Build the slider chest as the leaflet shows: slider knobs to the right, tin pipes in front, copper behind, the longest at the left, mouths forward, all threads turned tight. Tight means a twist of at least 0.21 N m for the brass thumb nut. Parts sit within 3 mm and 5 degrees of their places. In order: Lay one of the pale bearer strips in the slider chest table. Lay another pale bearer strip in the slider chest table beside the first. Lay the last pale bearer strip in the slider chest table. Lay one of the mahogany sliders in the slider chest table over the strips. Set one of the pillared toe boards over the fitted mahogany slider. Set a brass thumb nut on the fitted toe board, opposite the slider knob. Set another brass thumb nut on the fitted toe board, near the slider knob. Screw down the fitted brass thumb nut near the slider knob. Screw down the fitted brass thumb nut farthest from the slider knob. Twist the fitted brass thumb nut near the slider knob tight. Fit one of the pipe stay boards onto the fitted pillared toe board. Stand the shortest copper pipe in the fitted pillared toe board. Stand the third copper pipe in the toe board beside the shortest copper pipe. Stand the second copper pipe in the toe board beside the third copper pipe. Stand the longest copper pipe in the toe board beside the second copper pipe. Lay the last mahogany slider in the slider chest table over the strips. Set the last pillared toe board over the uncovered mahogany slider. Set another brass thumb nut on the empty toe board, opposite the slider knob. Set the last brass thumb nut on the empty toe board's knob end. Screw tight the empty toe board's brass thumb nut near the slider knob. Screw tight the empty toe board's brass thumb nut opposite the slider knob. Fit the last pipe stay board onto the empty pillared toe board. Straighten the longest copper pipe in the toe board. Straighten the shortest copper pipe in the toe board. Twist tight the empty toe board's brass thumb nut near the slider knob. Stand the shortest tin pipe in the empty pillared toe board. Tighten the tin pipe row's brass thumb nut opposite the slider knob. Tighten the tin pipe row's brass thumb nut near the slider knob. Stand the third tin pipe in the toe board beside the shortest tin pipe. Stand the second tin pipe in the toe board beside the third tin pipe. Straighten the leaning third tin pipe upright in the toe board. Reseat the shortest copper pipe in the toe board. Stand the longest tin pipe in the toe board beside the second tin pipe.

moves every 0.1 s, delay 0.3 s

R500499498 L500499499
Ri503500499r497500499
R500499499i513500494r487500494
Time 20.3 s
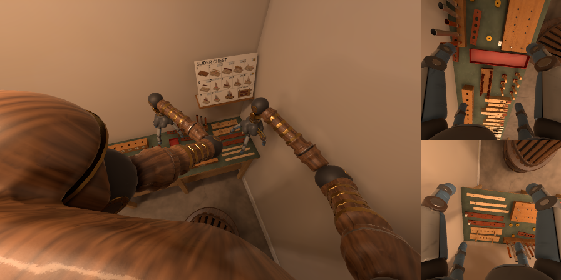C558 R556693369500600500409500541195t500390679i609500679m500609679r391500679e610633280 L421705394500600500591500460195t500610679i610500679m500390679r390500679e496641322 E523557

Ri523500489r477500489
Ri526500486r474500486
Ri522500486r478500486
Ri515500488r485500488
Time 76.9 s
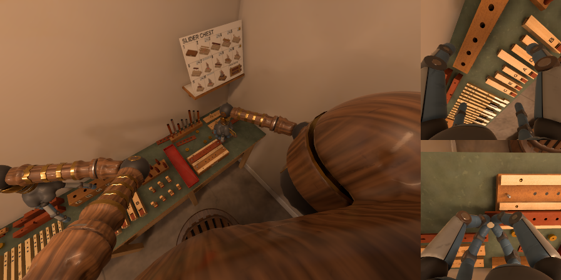C557 R519719392498600499401498514011t500484676i515500676m500515676r484500676e603627333 L320685283500600500591500541195t500610679i610500679m500390679r390500679e420635296 E475556

R500502499
R499502499500500500500r525498483
R498501499498500498500
R499500500495500496500
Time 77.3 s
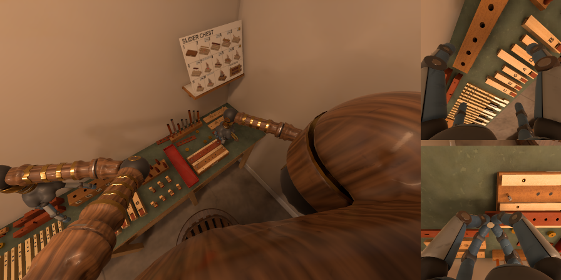C557 R519719391492599510401490514011t500484677i515500676m500515676r484500676e609630325 L319685283500600500591500541195t500610679i610500679m500390679r390500679e420635297 E475556

R499500501493500495500
R498501501494500496500
R498502500497500497500
R499503499
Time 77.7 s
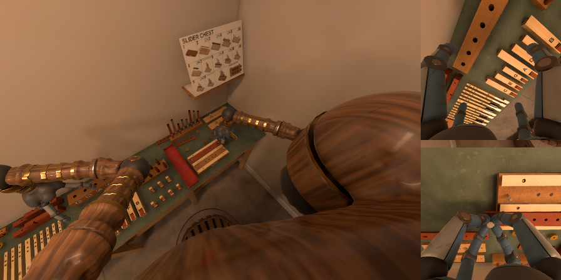C557 R519720391496600505401495514011t500484677i515500676m500515676r484500676e607629328 L319685283500600500591500541195t500610679i610500679m500390679r390500679e420635297 E475556

hold
hold
hold
hold
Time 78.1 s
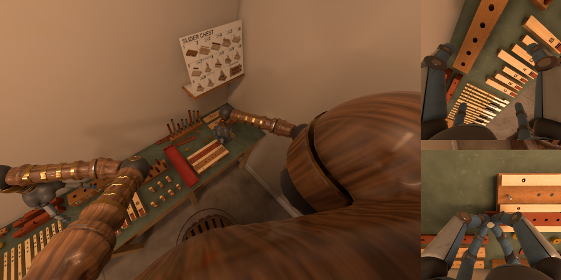C557 R519722391499600501401499514011t500484677i515500676m500515676r484500676e603628332 L320685283500600500591500541195t500610679i610500679m500390679r390500679e420635296 E475556

Rt500513492i479500486m500481487r519498488
R500499499t500505497i493500496m500493496r507499496
Rt500499500i501500500m500501500r499500500
Rt500499500i501500500m500501500r499500500
Rt500498500i501500500m500501500r499500500
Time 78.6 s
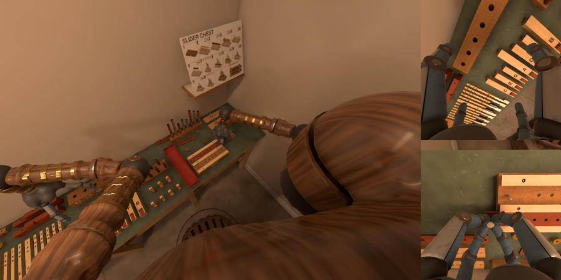C557 R519722391499600501401499514011t500484677i515500676m500515676r484500676e603629332 L320685283500600500591500541195t500610679i610500679m500390679r390500679e420635296 E475556

Rt500498500i502500500m500502500r498500500
Rt500496499i503500499m500503499r497500499
Ri503500499r497500499
Rt500497501i504500501m500503501r497500501
Rt500497502i504500502m500504502r496500502
Ri504500502m500505502
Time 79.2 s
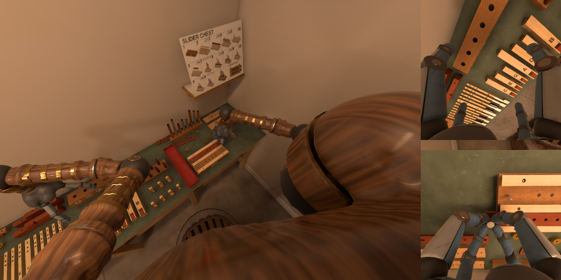C557 R519722392499600501401499514018t500480677i518500676m500518676r481500677e603629332 L320685283500600500591500541195t500610679i610500679m500390679r390500679e420635296 E475556

Rt500498501i504500502m500504502r497500501
Rr498500501
Rm500502501
Rt500499500
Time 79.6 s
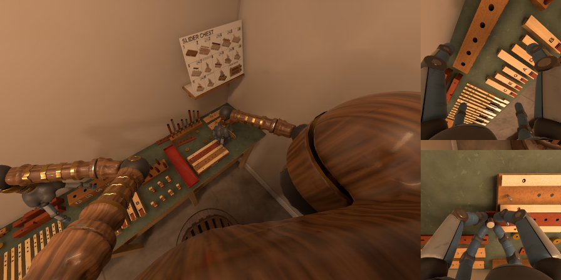C557 R519722392499600501401499514027t500476678i523500678m500523678r477500678e603629332 L320685283500600500591500541195t500610679i610500679m500390679r390500679e420635296 E475556

R500497499
R500490499
R500482499e502491507
R499472499
R499468499
R500478499
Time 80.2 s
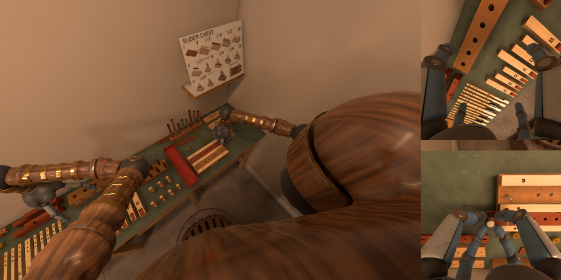C557 R519720391499600501401499514031t500475679i525500679m500525679r475500679e603628332 L320685283500600500591500541195t500610679i610500679m500390679r390500679e420635296 E475556

hold
hold
hold
Rt500486500i497500500m500508499r503500500
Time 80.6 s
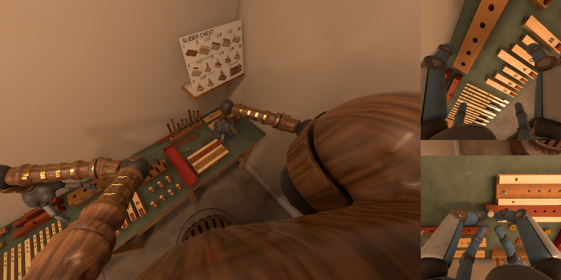C557 R519709392499600501401499514031t500475679i525500679m500525679r475500679e606623334 L320684283500600500591500541195t500610679i610500679m500390679r390500679e420635297 E475556

Rt500484500
Rt500471507m500519506
Rt500470505m500518505
Rt500470503m500519505
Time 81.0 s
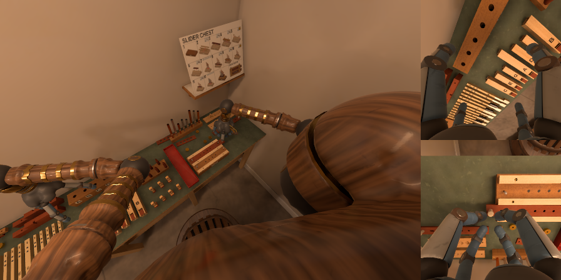C557 R519709392499600501401499514035t500472679i525500679m500526678r475500679e606623334 L320684283500600500591500541195t500610679i610500679m500390679r390500679e420635296 E475556

Rt500474499m500519503
Rt500474497m500519502
Rt500475495m500517501
Rt500483496m500515499
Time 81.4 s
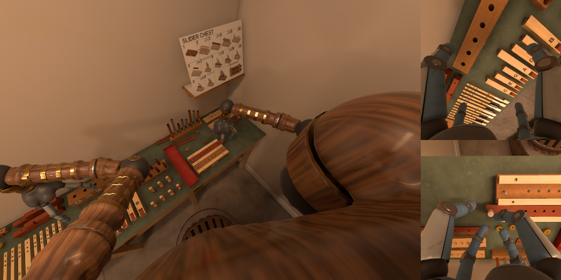C557 R519709392499600501401499514091t500436684i522500679m500546683r478500679e606623334 L320684283500600500591500541195t500610679i610500679m500390679r390500679e420635297 E475556

Rm500514499
Rm500514498
Rm500514498
R500499502501499500500m500513497
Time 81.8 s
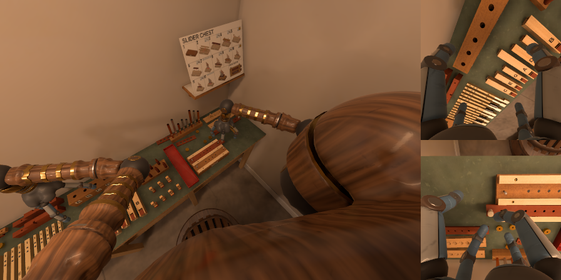C557 R519709392499600501401499514142t500406680i522500679m500567685r478500679e606623334 L320684283500600500591500541195t500610679i610500679m500390679r390500679e420635296 E475556

R499499518504494503500m500513497
R499499535508488505500m500513496
R499499543511486506500m500510497
R499500544512486506500e498493506
